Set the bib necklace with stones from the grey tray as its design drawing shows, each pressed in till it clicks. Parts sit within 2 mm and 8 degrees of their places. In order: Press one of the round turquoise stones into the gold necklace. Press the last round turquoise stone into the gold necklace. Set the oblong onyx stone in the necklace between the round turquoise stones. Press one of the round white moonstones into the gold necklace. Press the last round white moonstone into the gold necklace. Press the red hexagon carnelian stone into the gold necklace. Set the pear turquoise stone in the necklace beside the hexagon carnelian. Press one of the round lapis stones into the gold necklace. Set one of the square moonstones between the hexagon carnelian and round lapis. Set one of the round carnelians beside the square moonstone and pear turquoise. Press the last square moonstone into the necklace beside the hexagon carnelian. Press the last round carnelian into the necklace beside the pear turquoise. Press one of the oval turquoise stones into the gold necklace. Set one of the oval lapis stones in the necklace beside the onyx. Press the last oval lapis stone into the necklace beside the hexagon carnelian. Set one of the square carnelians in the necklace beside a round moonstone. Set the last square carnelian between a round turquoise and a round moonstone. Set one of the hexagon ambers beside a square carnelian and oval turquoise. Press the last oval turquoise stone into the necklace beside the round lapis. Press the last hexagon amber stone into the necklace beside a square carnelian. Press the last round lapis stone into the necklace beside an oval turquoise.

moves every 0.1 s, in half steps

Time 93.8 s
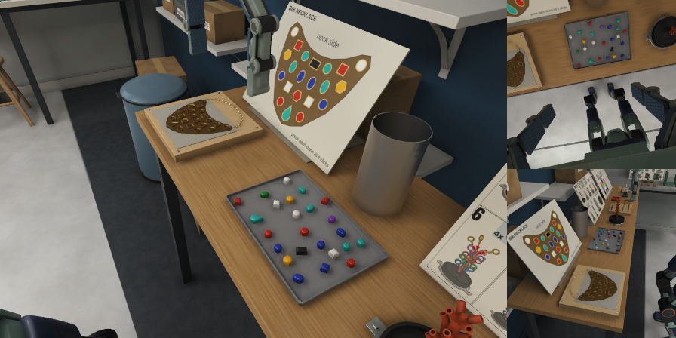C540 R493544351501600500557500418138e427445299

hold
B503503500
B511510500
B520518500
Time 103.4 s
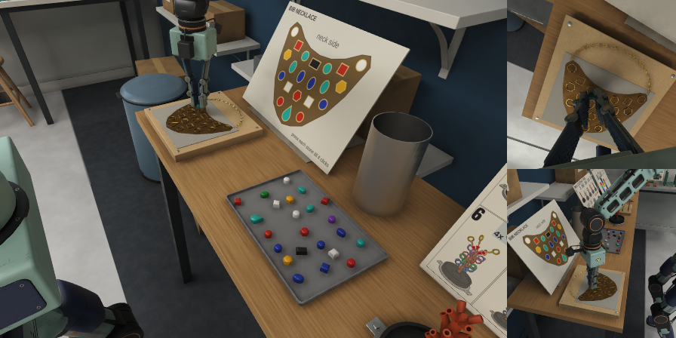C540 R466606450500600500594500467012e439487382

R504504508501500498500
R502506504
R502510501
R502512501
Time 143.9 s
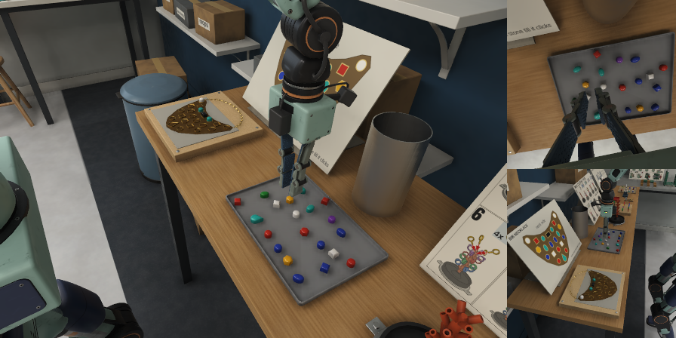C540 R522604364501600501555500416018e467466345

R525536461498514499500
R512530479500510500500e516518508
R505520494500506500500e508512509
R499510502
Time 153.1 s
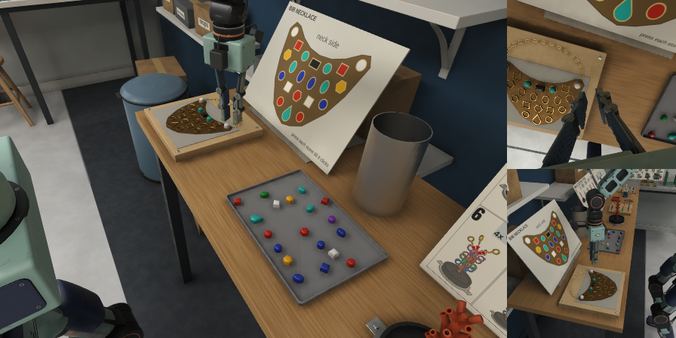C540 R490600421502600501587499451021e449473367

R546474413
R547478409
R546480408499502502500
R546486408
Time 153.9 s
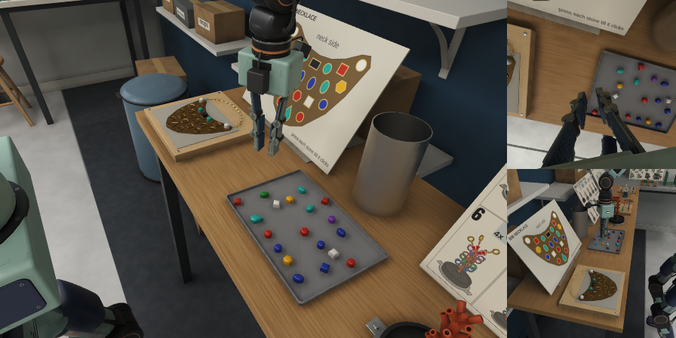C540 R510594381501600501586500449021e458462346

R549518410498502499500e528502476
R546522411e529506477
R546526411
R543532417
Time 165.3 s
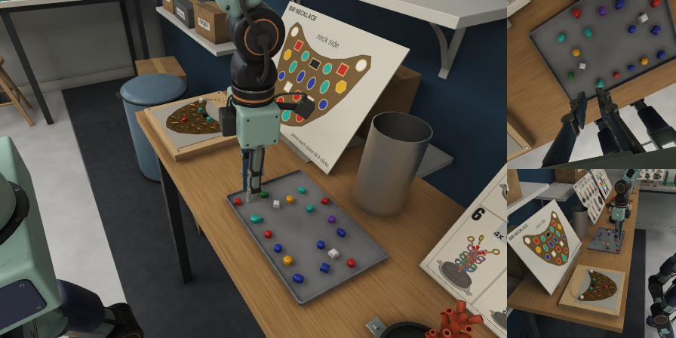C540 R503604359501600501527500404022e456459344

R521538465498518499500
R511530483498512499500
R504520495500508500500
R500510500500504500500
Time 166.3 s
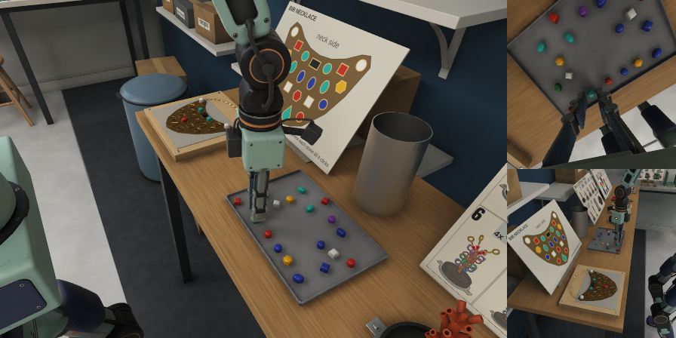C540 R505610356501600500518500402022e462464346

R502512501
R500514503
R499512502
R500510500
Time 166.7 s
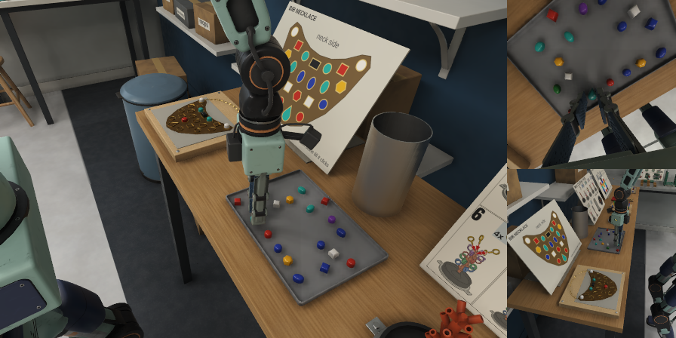C540 R505613356501600500518500402022e464465347

R501508498
R501506498
R500504500
hold
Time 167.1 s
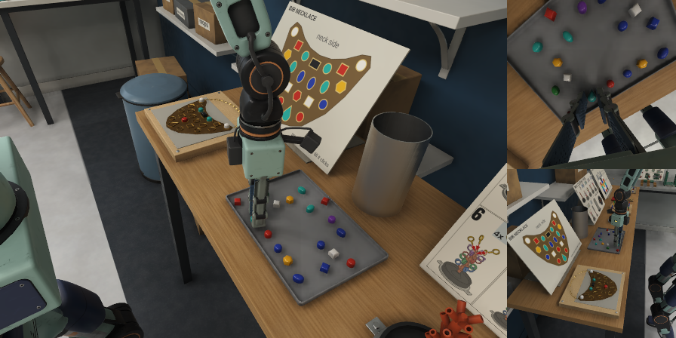C540 R505614356501600500518500402022e465466347

hold
R500500500500500500478
hold
hold
hold
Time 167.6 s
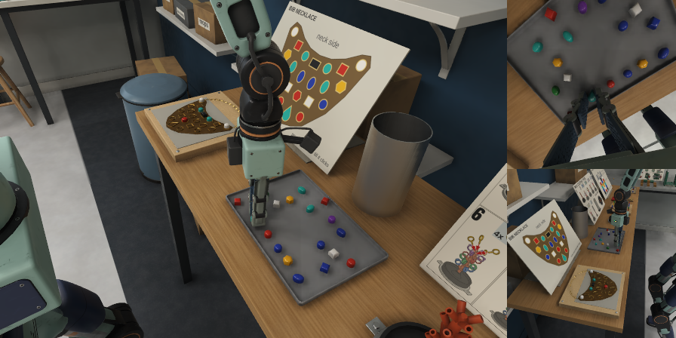C540 R505615356501600500518500402016e465466347

hold
hold
hold
hold
R500494500
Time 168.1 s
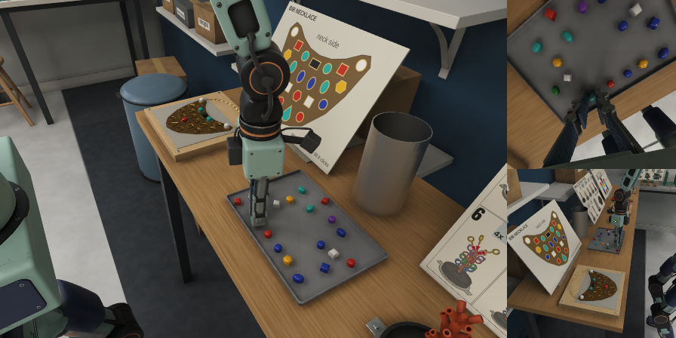C540 R505615356501600500518500402015e465466347

R500484500
R500474500
R499468502
R491466511500498500500
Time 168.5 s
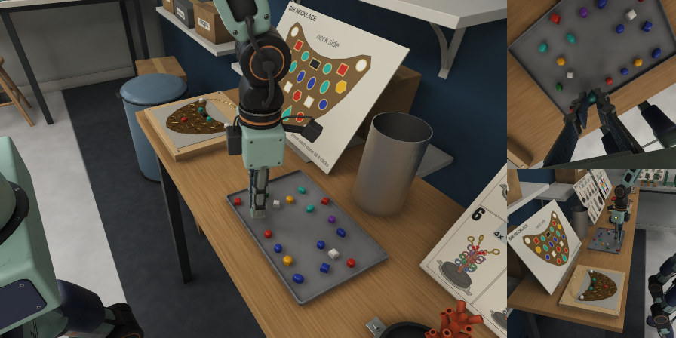C540 R505609356501600500519500402015e462463345

R482464524500496500500
R468464541498492499500
R459464559498488499500
R448464571499486502500
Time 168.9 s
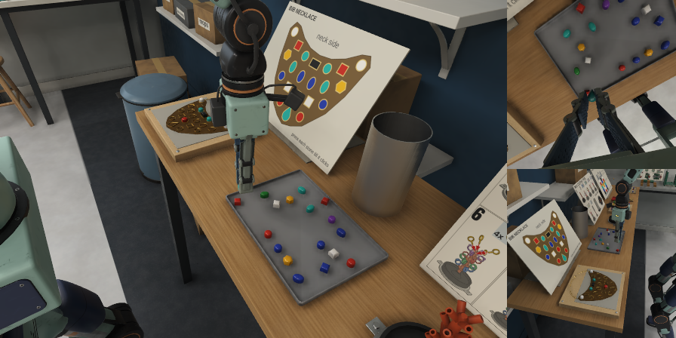C540 R497601367502600500525499403015e452458346

R443466580500484503500e445488516
R441470584500482500500
R439474582500482500500
R440478585502480501500
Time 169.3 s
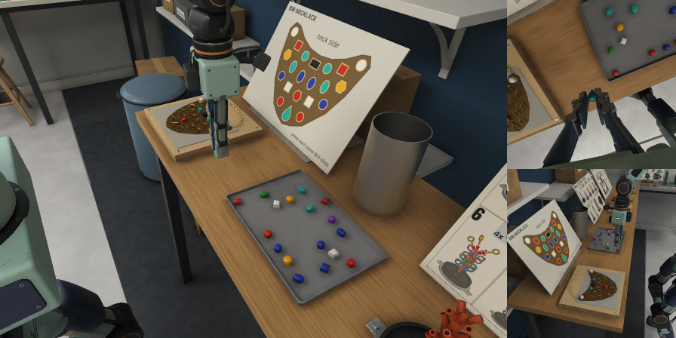C540 R484594385502600500538499408015e440456350

R438484587502482501500
R438492587500482500500
R437498588500482500500
R438504587502482501500
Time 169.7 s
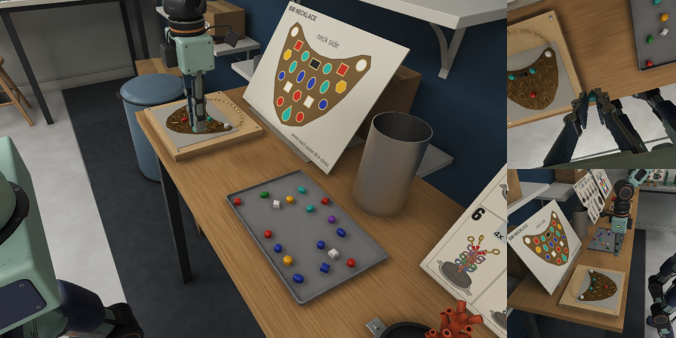C540 R471593404502600500551499414015e433458355

R438508587502482501500
R440514585502480501500
R440520585502482501500
R443524580503482500500
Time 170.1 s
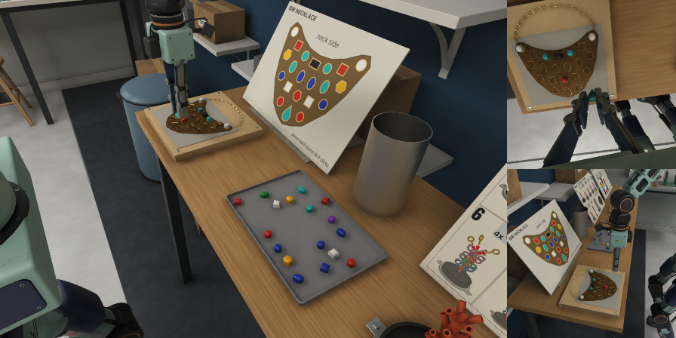C540 R458596423501600500562499422015e429465365

R450528570503482500500
R462534552502484501500
R476536535502488501500
R487530518503490500500
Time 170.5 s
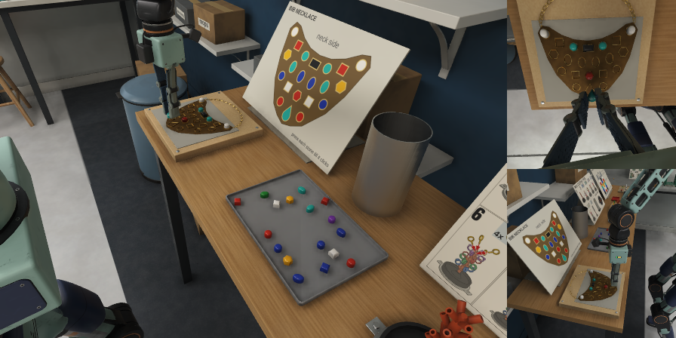C540 R450603434501600500570500429015e427472373

R496518507
R500510500
R501506498
hold
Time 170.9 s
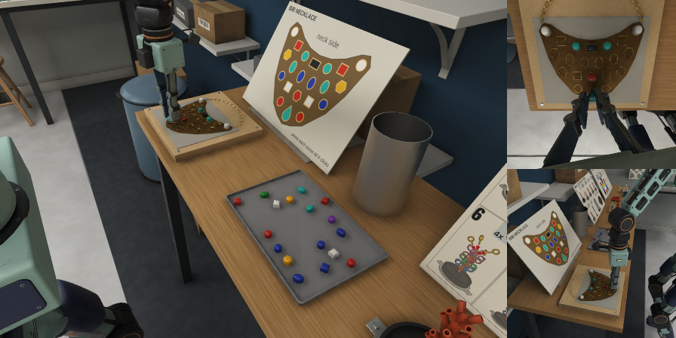C540 R450606434501600501572500430015e427474374

hold
hold
R502506501500496500500
R500512503500494500500
R500514503
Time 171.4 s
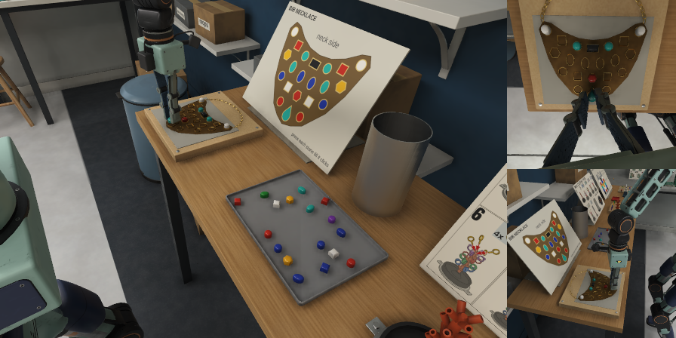C540 R450607434501600501573500432015e427475375

R500512500
R500508500
R500508500
R500508500
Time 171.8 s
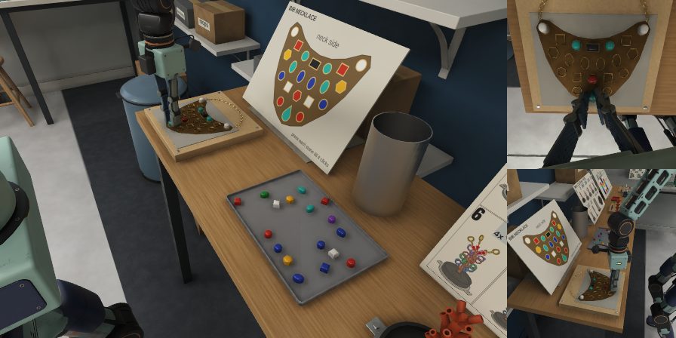C540 R450609434501600501573500432015e428476376

R500512500
R500518500
R500522500
R502524501
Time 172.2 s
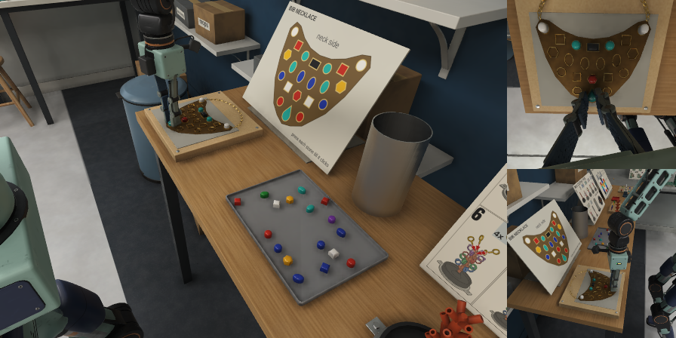C540 R450609434501600501573500432015e428476376

R502526501
R502528501
hold
hold
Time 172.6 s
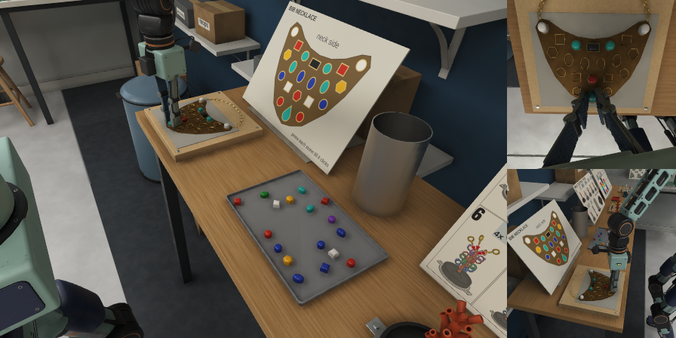C540 R450610434501600501573500432016e428477377

R500514500
R500504500
R500496500
R500492500
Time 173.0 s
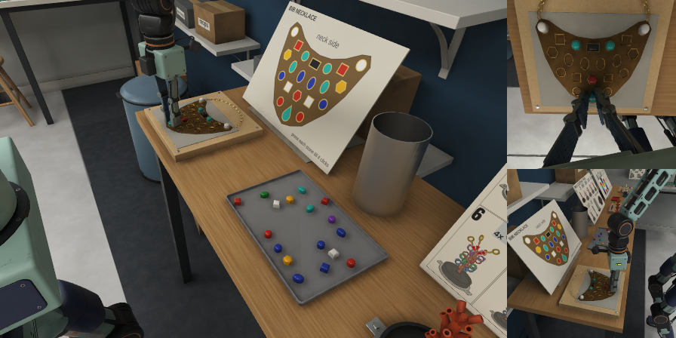C540 R450610434501600501573500432015e428476376

R500492500500500500500
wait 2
R500494500500500500510
R500498500500500500504
hold
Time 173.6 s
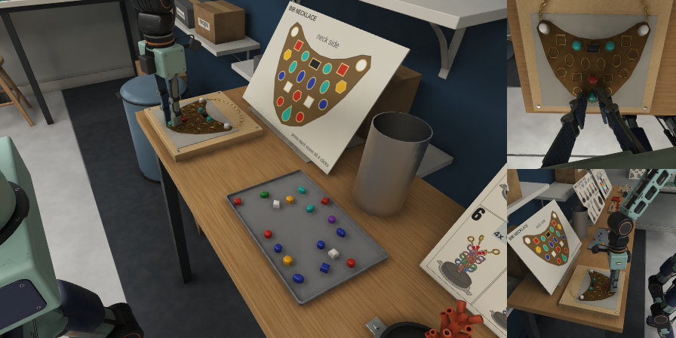C540 R450609434501600501573500432026e428476376

hold
hold
hold
R500498500
R500496500
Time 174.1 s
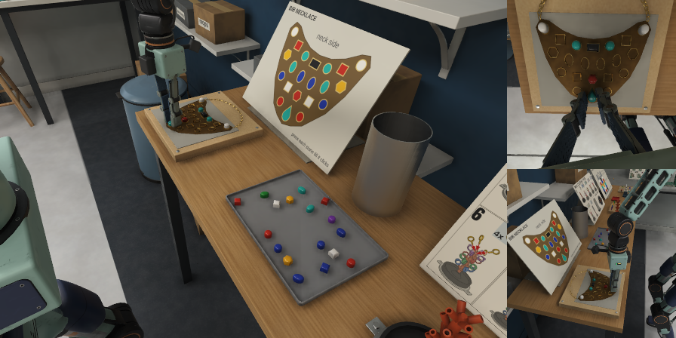C540 R450609434501600501573500432020e428476376

R500488500e493494496
R501482498e491490492
R510474488500502500500
R525470474500506500500
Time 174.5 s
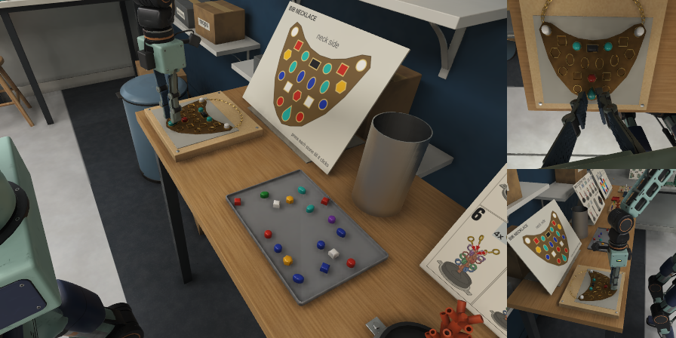C540 R451605433501600501573500432020e427474374

R541468456500512500500
R551472441500518500500
R563476430499526502500
R572476422499530502500
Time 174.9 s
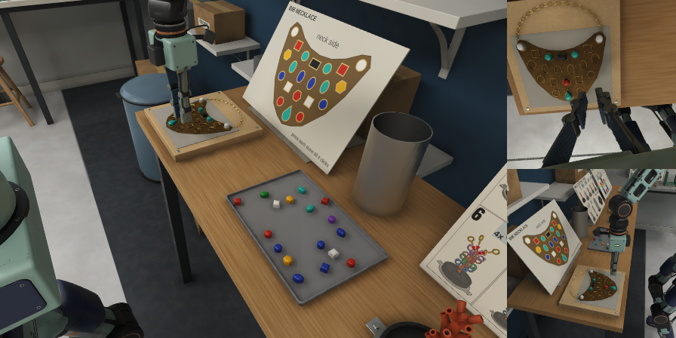C540 R462599421501600501563500422020e431466366

R575478419500532500500
R572482420498534499500
R576484418498536499500
R575488419500534500500
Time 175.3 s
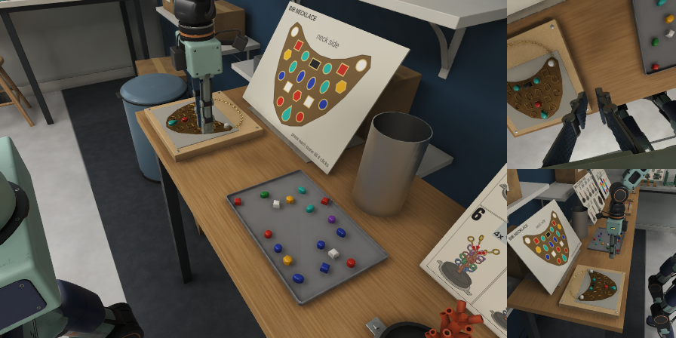C540 R478595403501600501541501409020e437461357

R575492419499534502500
R576494418497534500500
R575500419498534499500
R576504418498534499500
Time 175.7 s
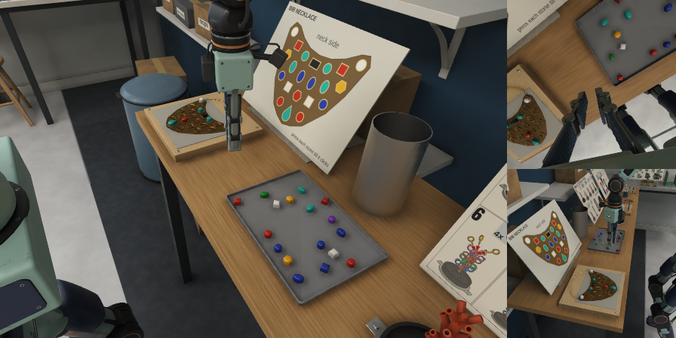C540 R494594385501600501517501401020e444459351

R574508421500534500500
R575512419500534500500e539510494
R576516418498534499500
R575518419498534499500
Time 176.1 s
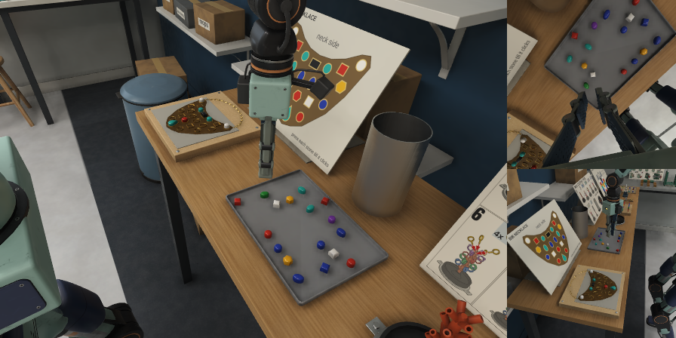C540 R509595369501600501494501400020e453461349

R574520421500534500500
R571522421500534500500
R569528427498534499500
R560532438498532499500
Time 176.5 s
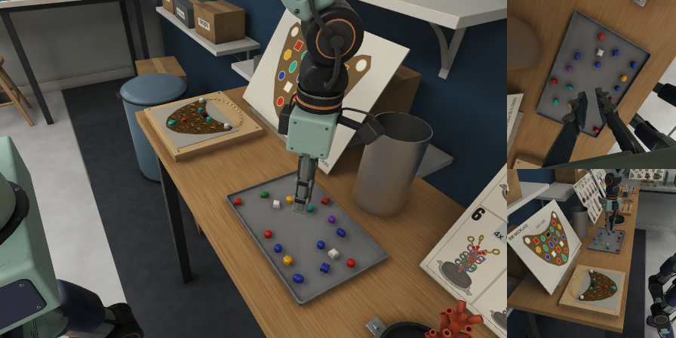C540 R526601349501600500466500406020e466467347

R547534450500526497500
R531534466501520498500
R515528482501514498500
R505520494498508499500
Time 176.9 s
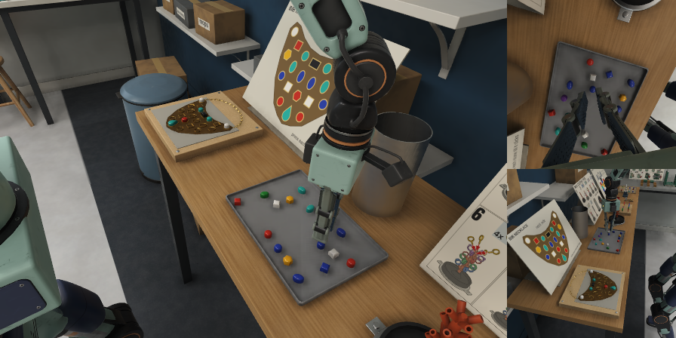C540 R533608341501600500451501413020e474472346

R501510498498504499500
R502504501
R500502500
hold
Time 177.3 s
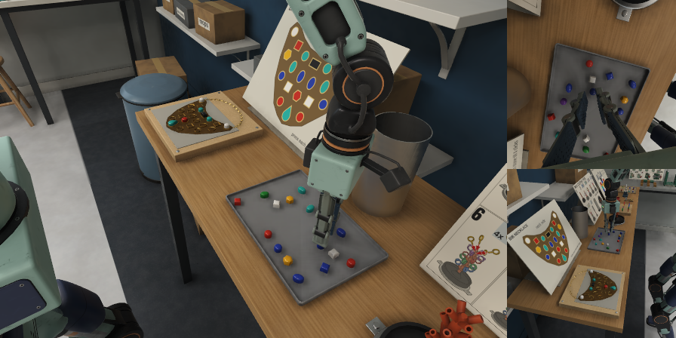C540 R534610341501600500449501414020e475473346

hold
hold
R500508497
R499516494
R498518496
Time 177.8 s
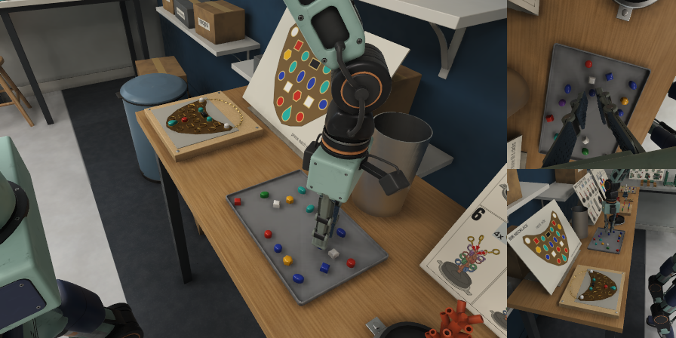C540 R534611341501600500449500414020e476474346

R500516500
R502510501
R502508501
R500506500
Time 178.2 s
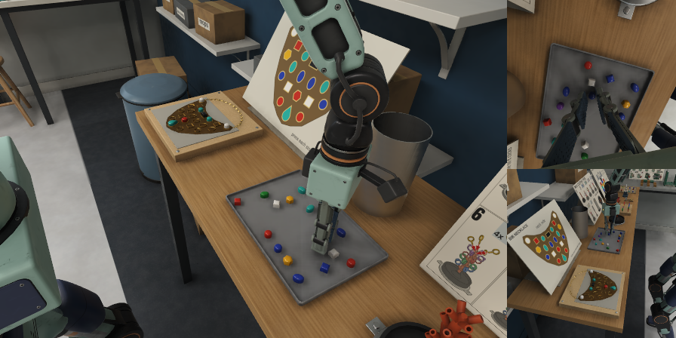C540 R534614340501600500449500414020e477476346

hold
hold
R500500500500500500480
hold
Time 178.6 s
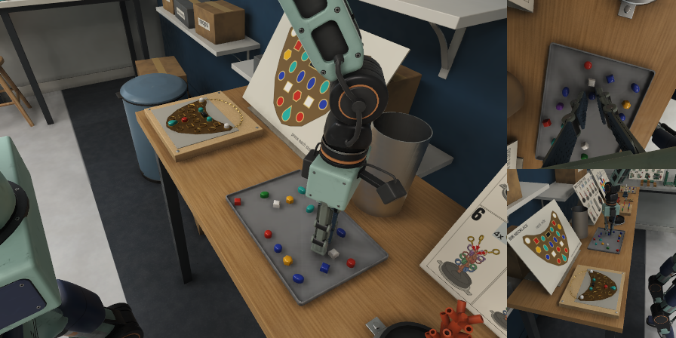C540 R534614340501600500450500414017e477476346

hold
hold
hold
hold
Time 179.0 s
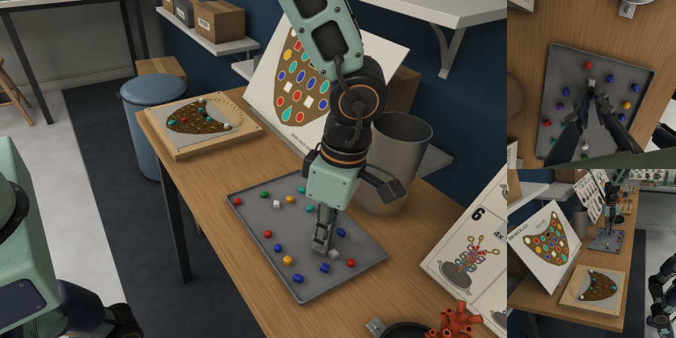C540 R534614341501600500450500414013e477476346

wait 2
R500494500
R500486500
R498476499
R496468502
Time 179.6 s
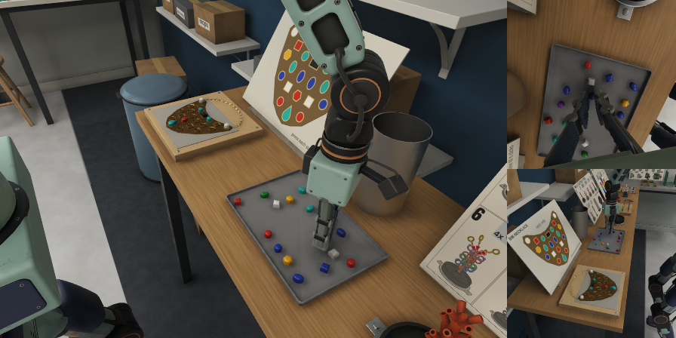C540 R534612340501600500449501414013e476474346

R491466511500498500500
R482466522499494502500
R471466538499486502500
R461468553498480499500
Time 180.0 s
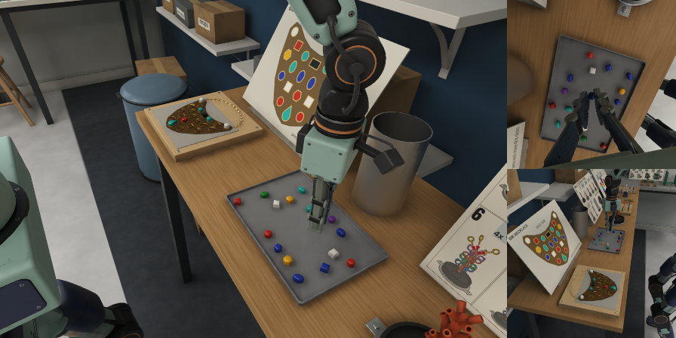C540 R530604345501600500454500411013e469469347

R449470564500474500500
R443470572500468500500
R441474574500466500500
R442476576500466500500
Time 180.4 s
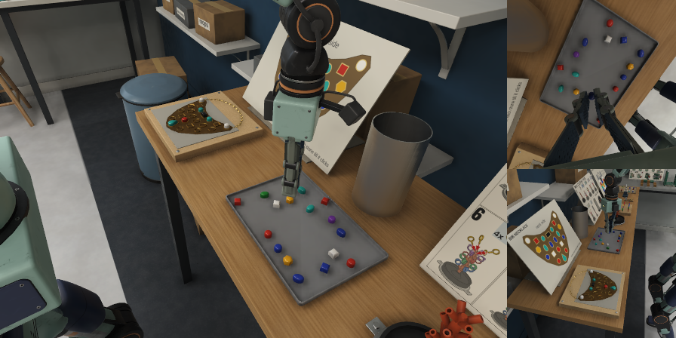C540 R518598361502600500475500403013e458463349

R441478574500466503500e454486514
R442480576500464503500
R440484578502464501500
R440488578500464500500
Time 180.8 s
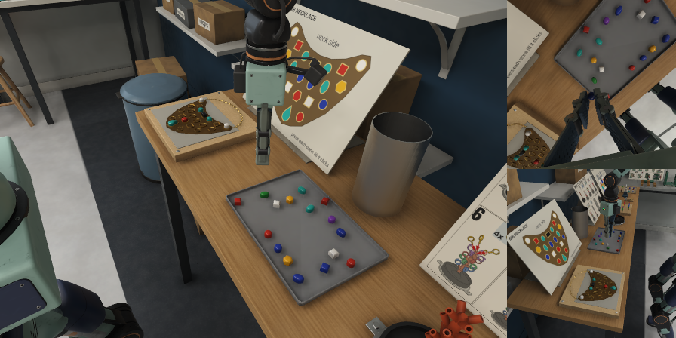C540 R505593377502600500502500400013e448460352

R439492577500464500500
R440496578500464500500
R439502577502464501500
R439506577502464501500
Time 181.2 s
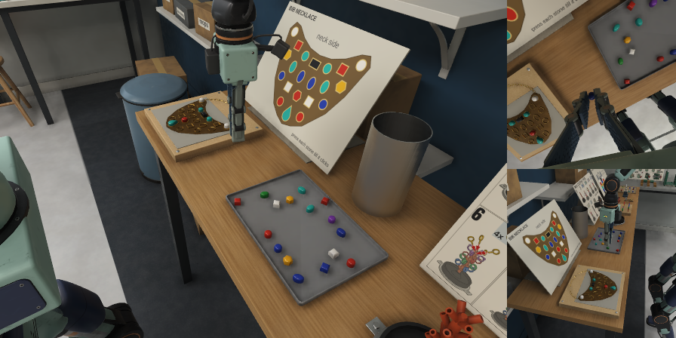C540 R492592395502600500529500404013e442460356

R439510577502464501500
R439512579502464501500
R442514576500464500500
R443516575500464500500
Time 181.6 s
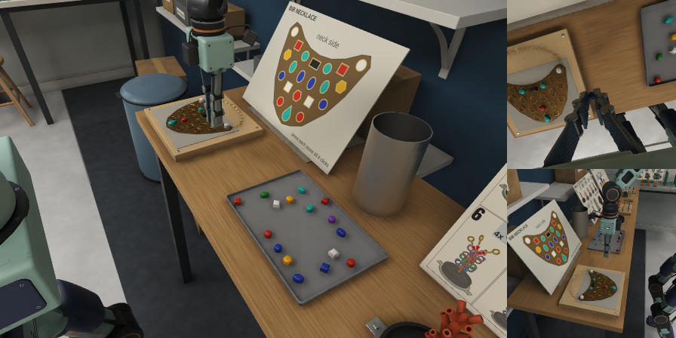C540 R479595412501600500554500416013e438464362

R445522569502466501500
R452526561502468501500
R463532547502472501500
R477532530502478501500
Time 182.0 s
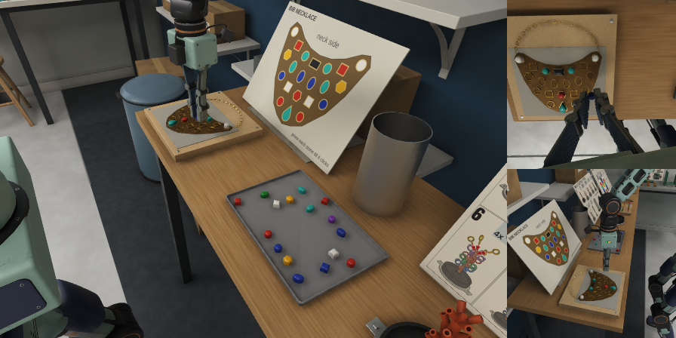C540 R469601425501600500572500431013e436470369

R487526515503486500500
R496518505503492500500
R500510500500496500500
R501506498
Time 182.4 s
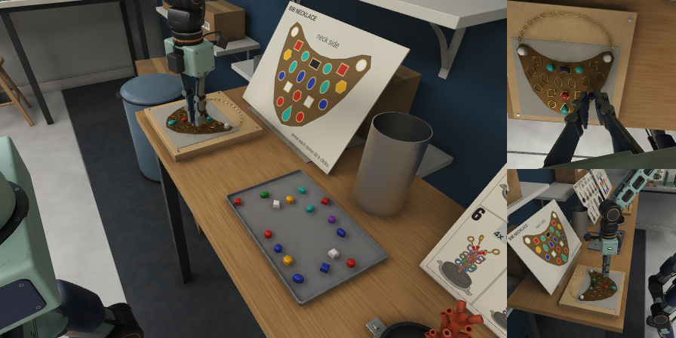C540 R467605427501600501578500437013e437473372

hold
hold
hold
R502506501
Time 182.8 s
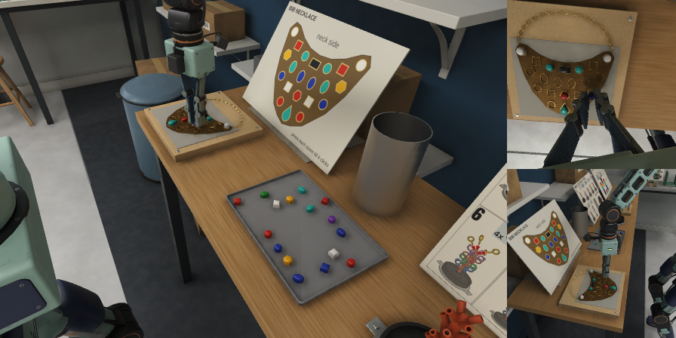C540 R467605427501600501578500437013e437473372

R502514501
R500516500
R500512500
R500508500
